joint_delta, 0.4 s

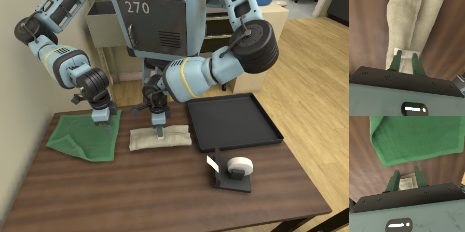R joints 75 22 -90 93 62 -81 -41, 418 -72 90, 0 -1 -100, -92 -40 1, 38. L joints 88 24 -119 105 63 -61 25, 343 99 47, 0 0 -100, -92 -38 0, 28. Torso joints 489. Base. Camera 802 310 623, -68 -22 -70, -29 96 -2

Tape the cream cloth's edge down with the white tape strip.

R501500500502500499501500 L498494490489496512502500 B500500500
